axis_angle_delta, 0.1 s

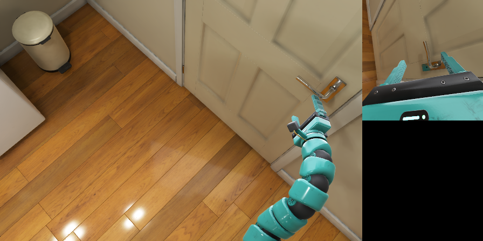R 765 -420 1070, 90 -10 -43, 37 -38 85, 90. Camera 382 -27 2007, 35 0 -94, 0 -100 0

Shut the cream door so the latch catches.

position: 0.0 0.1 0.0; rotation: -0.08 0.00 1.00 0.5; gripper: 11.0
